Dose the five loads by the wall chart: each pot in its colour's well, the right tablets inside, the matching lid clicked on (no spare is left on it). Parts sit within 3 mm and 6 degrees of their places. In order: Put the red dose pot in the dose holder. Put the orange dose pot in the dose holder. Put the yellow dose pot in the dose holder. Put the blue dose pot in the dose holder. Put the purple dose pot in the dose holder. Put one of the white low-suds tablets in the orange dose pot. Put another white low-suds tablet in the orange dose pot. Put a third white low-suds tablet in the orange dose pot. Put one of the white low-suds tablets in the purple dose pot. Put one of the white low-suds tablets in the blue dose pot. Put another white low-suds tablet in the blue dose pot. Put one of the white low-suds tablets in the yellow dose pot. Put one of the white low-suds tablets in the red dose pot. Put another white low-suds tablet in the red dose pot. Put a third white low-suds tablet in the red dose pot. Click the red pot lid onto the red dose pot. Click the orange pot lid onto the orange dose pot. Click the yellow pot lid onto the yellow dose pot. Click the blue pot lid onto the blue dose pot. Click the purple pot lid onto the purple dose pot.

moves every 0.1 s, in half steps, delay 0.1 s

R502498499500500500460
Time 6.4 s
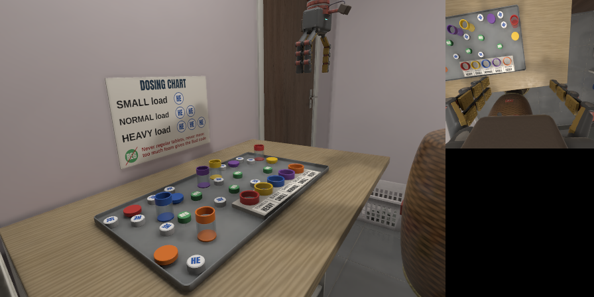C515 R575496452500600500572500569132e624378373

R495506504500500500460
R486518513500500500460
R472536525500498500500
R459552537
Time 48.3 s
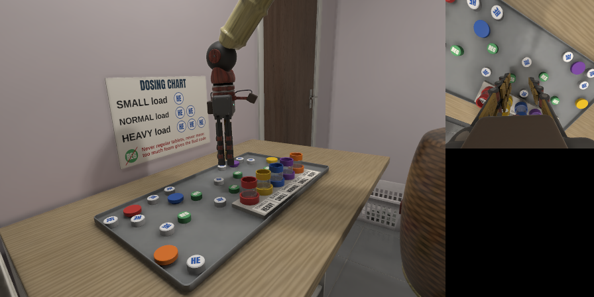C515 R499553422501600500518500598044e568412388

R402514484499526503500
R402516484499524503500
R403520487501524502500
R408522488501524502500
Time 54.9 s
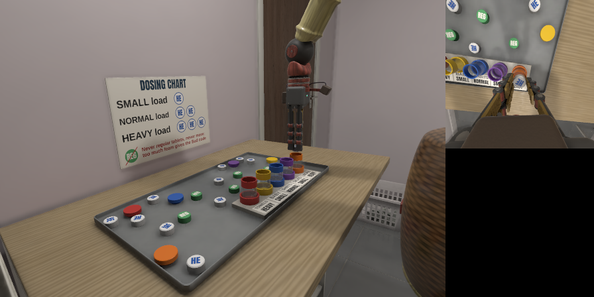C515 R559550442500600501552500586030e601397394

R501518497
R502514499500500500513
R502508499
hold
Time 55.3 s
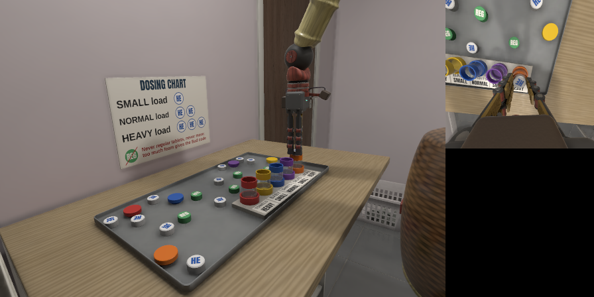C515 R558554441500600500552500585030e599399396

hold
hold
R503498501
hold
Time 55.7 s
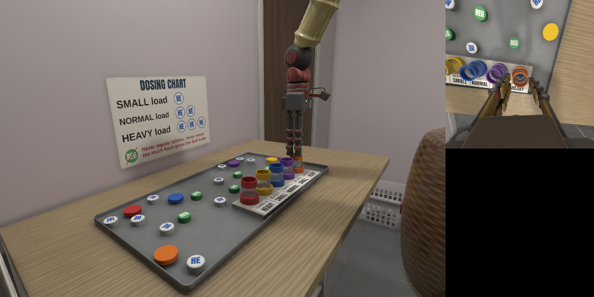C515 R558554441500600500552499586043e599399396

hold
hold
R493484503
R477472508500496500500
R447472518500492500500
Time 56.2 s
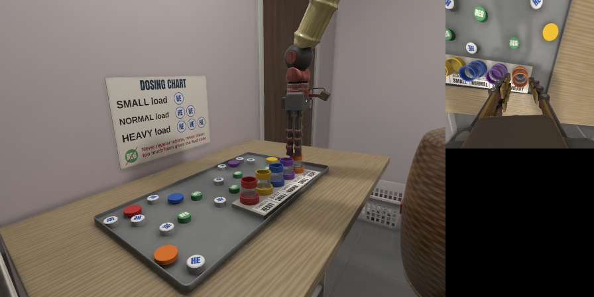C515 R558553441500600500552500586043e599399396

R422486527500490500500
R404498535500490500500
R399508535498488501500
R399512535499488503500
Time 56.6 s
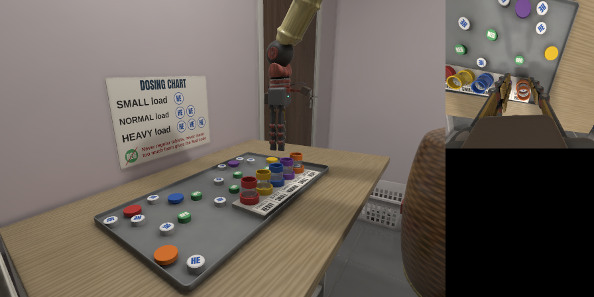C515 R543550447501600500546499589043e591402398

R403514533501488502500
R403516533502488504500
R403522533501488502500
R404526535501488502500
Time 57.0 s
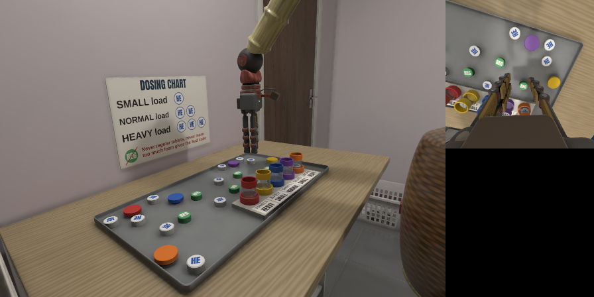C515 R521554454501600500538500592043e579413404

R408528533501488502500
R420528528502490504500
R438526522502492504500
R464522513502494504500
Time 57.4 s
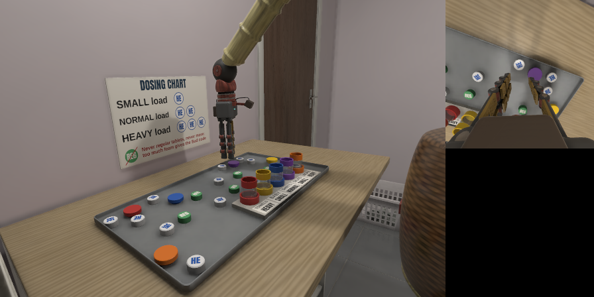C515 R502560461501600500531500595043e567426409

R483516507
R496506502
R501498502
Re486508508
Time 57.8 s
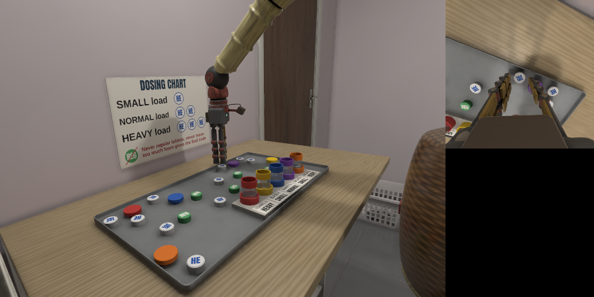C515 R496564463500600500528500596043e563432410

hold
hold
R504512498
R503524497
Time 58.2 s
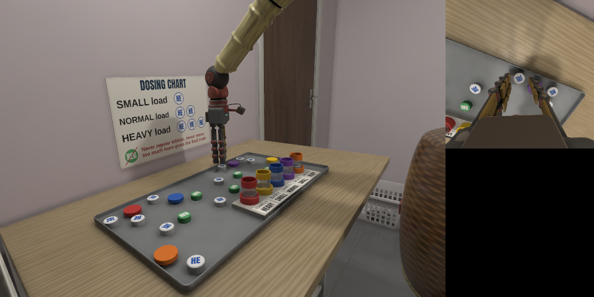C515 R496564463500600500528500596043e563432411

R505530496
R504524498500500500484
R503514501
R503506501
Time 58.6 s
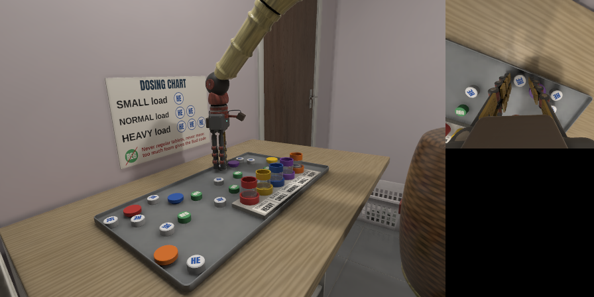C515 R496570463500600500528500596043e562435412

hold
hold
hold
R504496498500500500494
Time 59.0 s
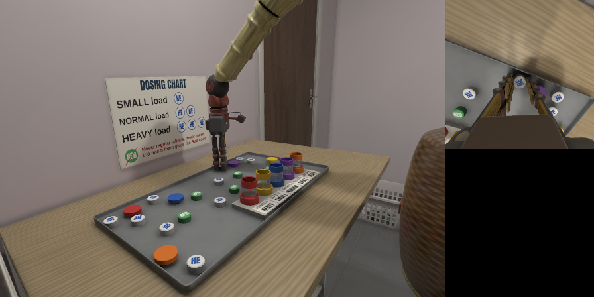C515 R496571463500600500528500596031e561436412

hold
hold
R502496499
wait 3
R508476499
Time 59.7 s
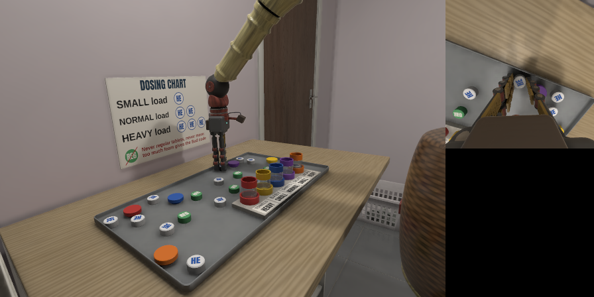C515 R496571463500600500528500596030e561436412

R515456496
R540438487500504500500
R570436476500508500500
R592440471500512500500
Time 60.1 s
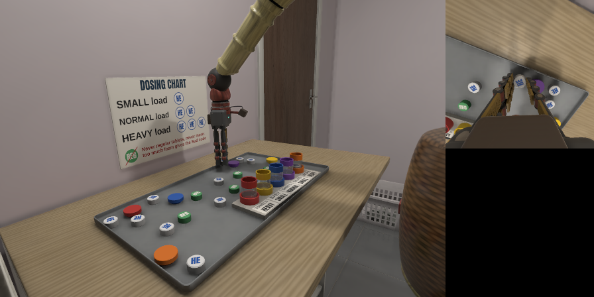C515 R499565462500600500529500596030e565429410

R602450469497512499500
R603460467497512499500
R605466466499512498500
R607470465499514498500
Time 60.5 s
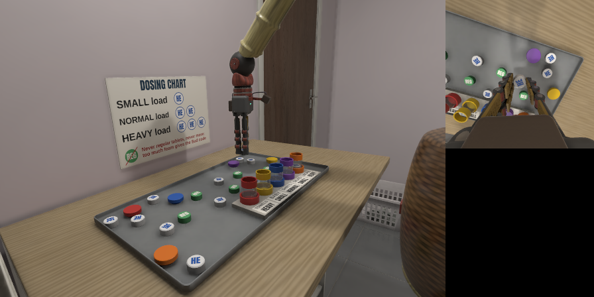C515 R519554455499600500537500593030e578413404

R609474466499514498500
R609478466499514498500
R607484465499512498500
R596490470499510498500
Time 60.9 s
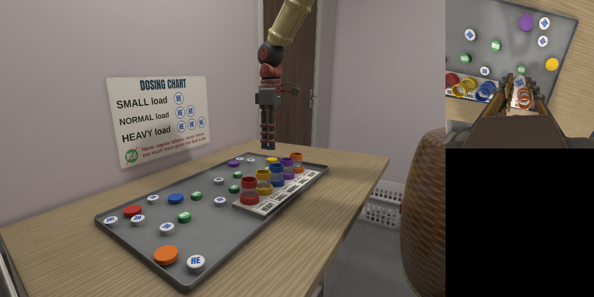C515 R541549448499600501546500589030e591402398

R578498475499508498500
R554504483499506498500
R531508491499504498500
R514506496
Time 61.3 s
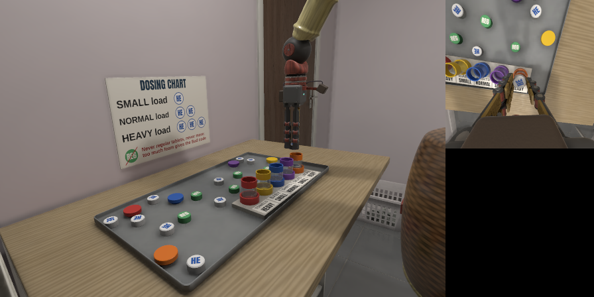C515 R557549442499600501551500586030e600397394

hold
hold
hold
R503504497
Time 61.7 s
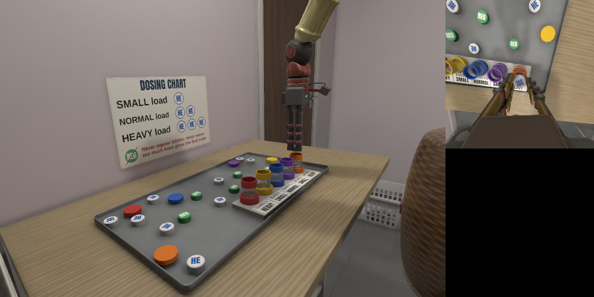C515 R558550442500600500552500586030e600397395

R504512494
R503516497
R502514499500500500513
R502508499
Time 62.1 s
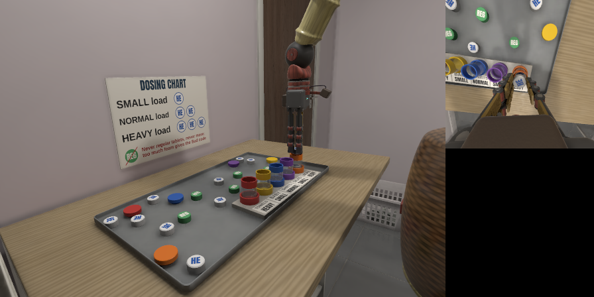C515 R558553441500600500552500586030e599398396

R504502498
hold
hold
hold
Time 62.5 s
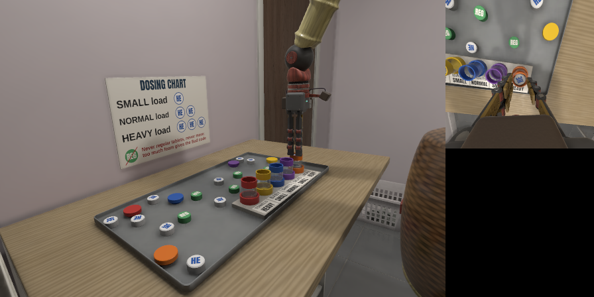C515 R558554441500600500552500586037e599399396

hold
hold
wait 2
R494486507
R486476517
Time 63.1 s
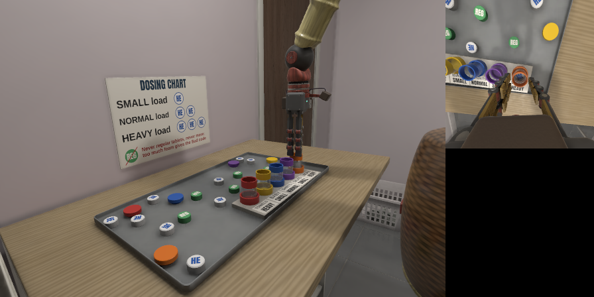C515 R558554441500600500552500586043e599399396

R466478538
R449492554
R436506569
R433516572
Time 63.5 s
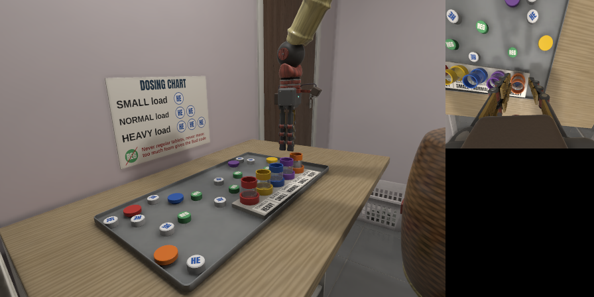C515 R552551448500600500552500586043e596401399

R435522572
R436522569
R437526566
R440528563
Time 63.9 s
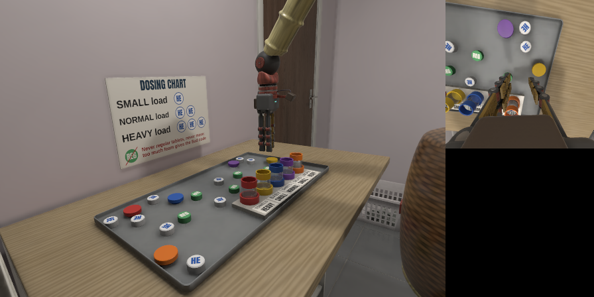C515 R537556463501600499552500586043e586411409

R449530554
R460526543
R477520527
R491512515
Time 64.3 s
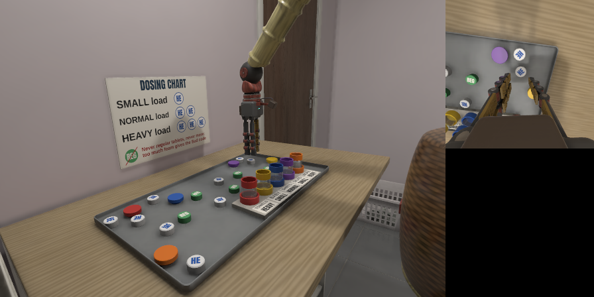C515 R526562475501600499552500586043e579423417

R500504504
hold
hold
hold
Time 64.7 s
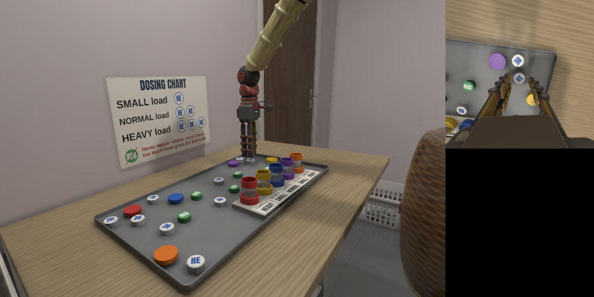C515 R524564477500600500552500586043e578425418

hold
hold
R502510499
R504522498
R503530497
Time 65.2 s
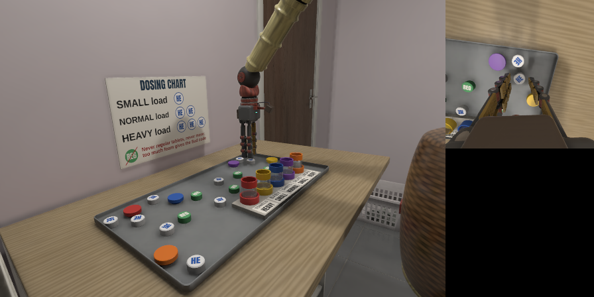C515 R524566477500600500552500586043e577426419

R502524499500500500484
R504514498
R504506498
R502498499501500502500
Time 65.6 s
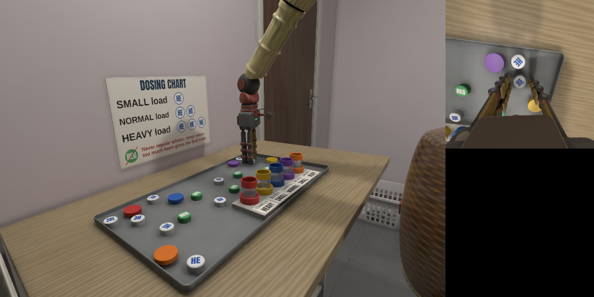C515 R524571477501600500552500586042e576429420

hold
hold
R503496501500500500494
hold
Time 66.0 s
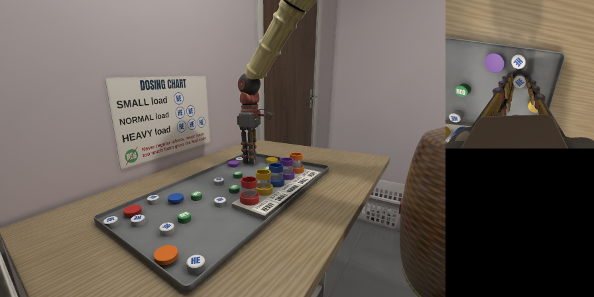C515 R524571477500600500552500586031e576429420

hold
hold
R505478496
R509460492500502500500
R526442476500504500500
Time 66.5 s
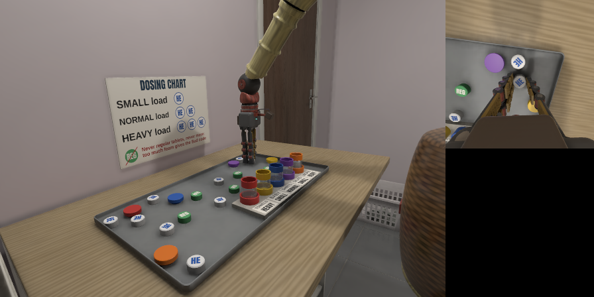C515 R525570477500600500552500586030e576428420

R546438456500506500500
R560438442500508500500
R567446432497510499500
R570458431497510499500
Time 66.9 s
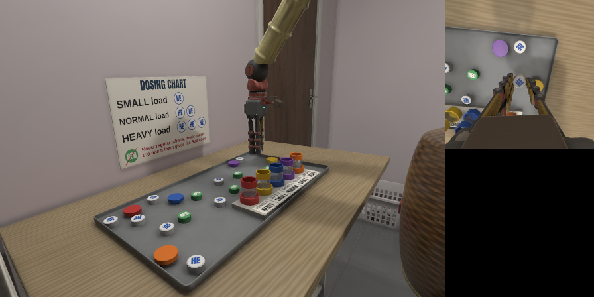C515 R532558469499600501555499583030e583415412

R573466427497510499500
R573470427499510498500
R571474428499510498500
R565482437497510499500
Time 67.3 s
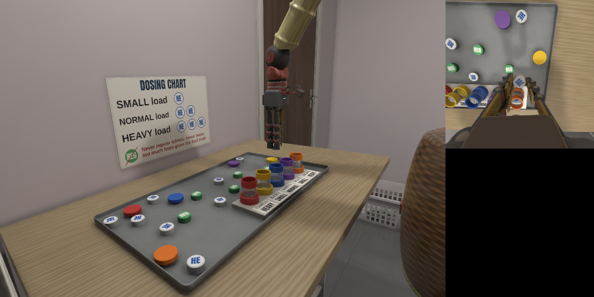C515 R547551454499600501561500579030e594403402

R554490448497508499500
R535500465
R520506481499502498500
R509504492
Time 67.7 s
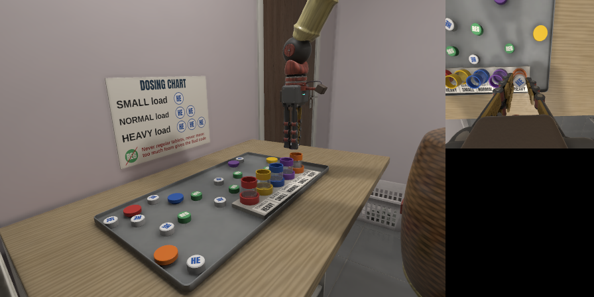C515 R557549443500600501565500576030e600397395

hold
hold
R505502496
R505510496
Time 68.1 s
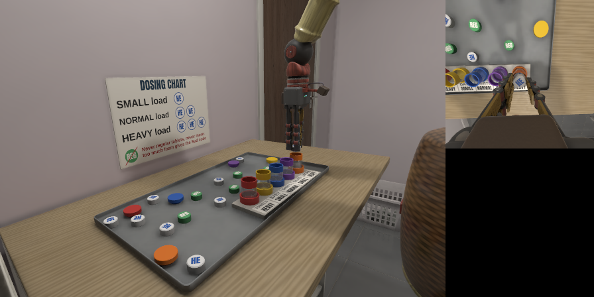C515 R558550442500600500566500575030e600397394

R505516496
R502514499500500500513
R502508499
hold
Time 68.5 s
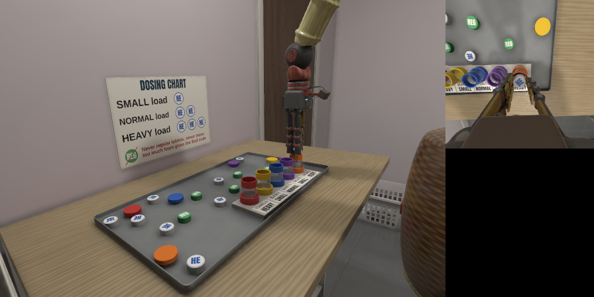C515 R558553441500600500566500575030e599399396

R504498498
hold
hold
hold
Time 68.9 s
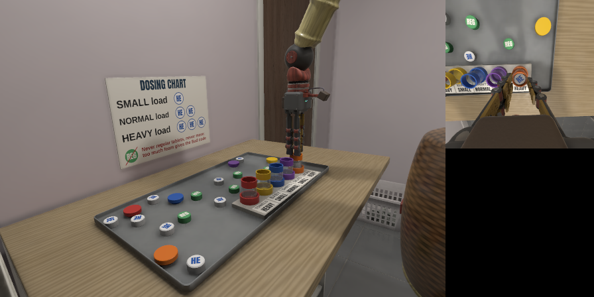C515 R558554441500600500566500575038e599399396

hold
hold
R493484499
R476472495
R444474491
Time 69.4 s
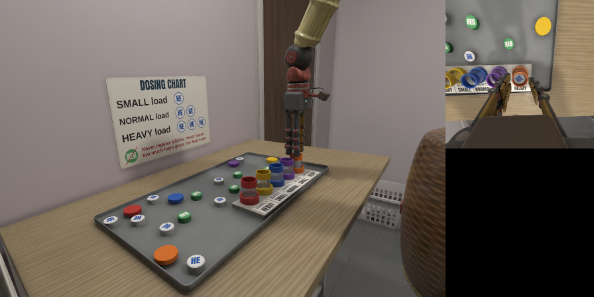C515 R558553441500600500566500575043e599399396

R418486485
R399498483
R395506480
R395512480
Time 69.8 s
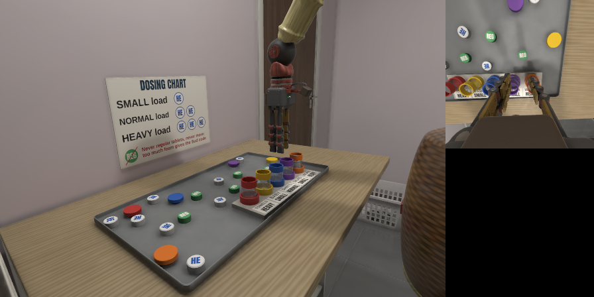C515 R542550438501600500566499575043e592400394

R398514481
R399518483
R399522483
R399526483
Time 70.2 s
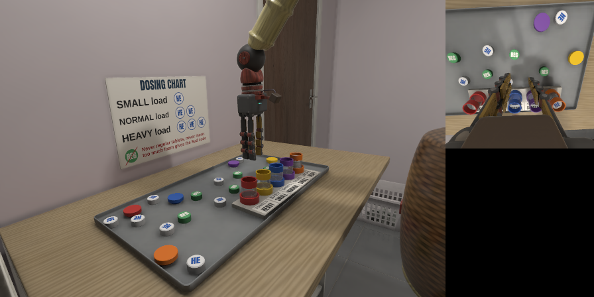C515 R520554435501600500566499575043e578408394

R403528483
R418528485
R436528488
R460522493
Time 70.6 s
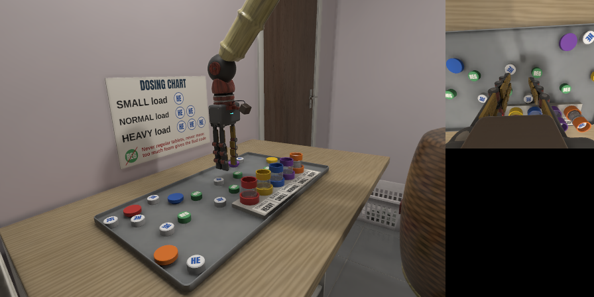C515 R500560431502600500566499575043e565418393

R481514497
R497506499
hold
hold
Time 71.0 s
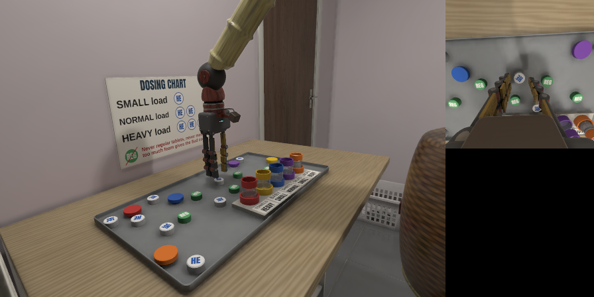C515 R494564430501600500566499575043e561423394

R502510499
R501522497
R503528497
R502524499501500502484
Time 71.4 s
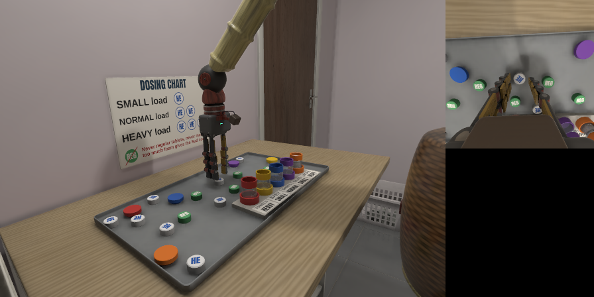C515 R493567430501600500566500575043e560425394

R504514498
R504504498
Re483506507
R503498501
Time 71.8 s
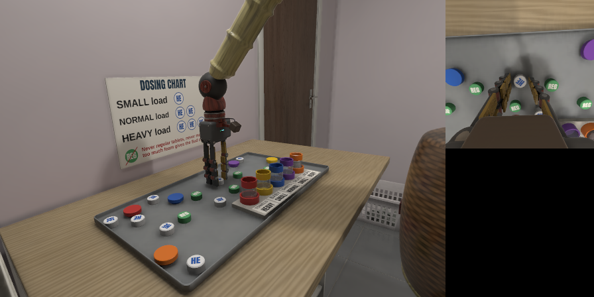C515 R493571430500600501566500575043e559427394

R503498501
hold
R504496500500500500494
hold
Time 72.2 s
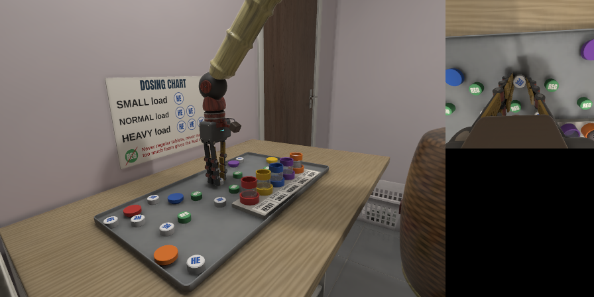C515 R493571430500600500566500575031e559426395

hold
R502496499
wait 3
R506476499
R515456500
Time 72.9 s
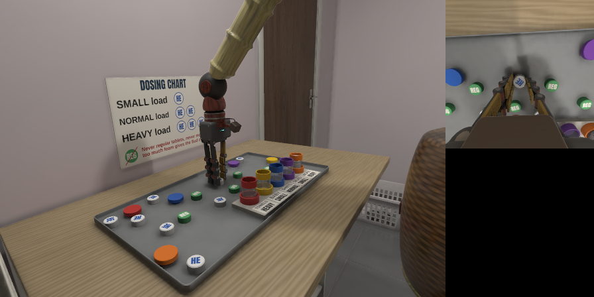C515 R493571430500600500566500575030e559426395

R544438501
R574436499
R593438499
R605448501
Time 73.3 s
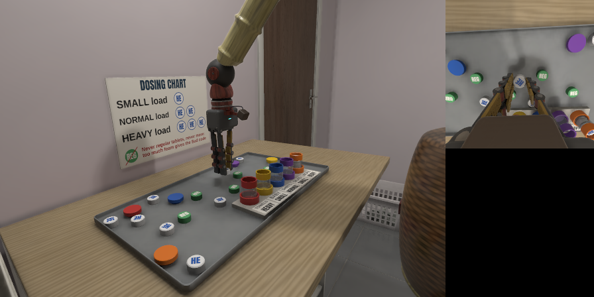C515 R501561430499600501566500576030e567416393

R609458501
R611466500
R611472500
R611476500
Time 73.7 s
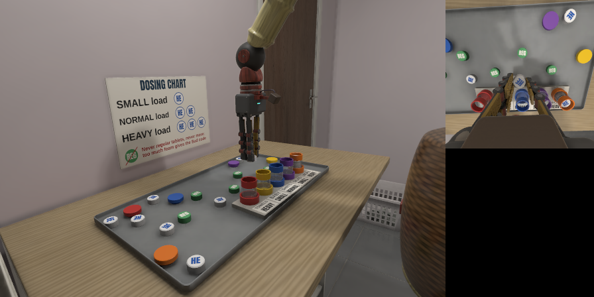C515 R523552430499600501566500575030e581404390

R602484500
R582490499
R556500500
R533506501
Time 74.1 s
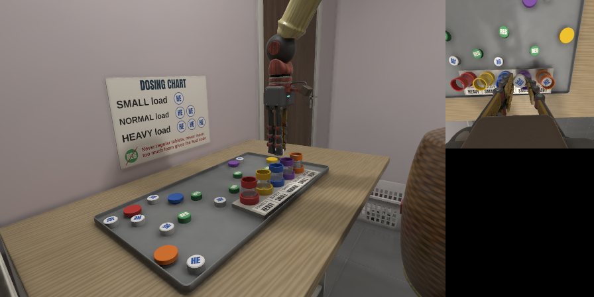C515 R543549429499600500566500575030e593397389

R515506500
hold
hold
hold
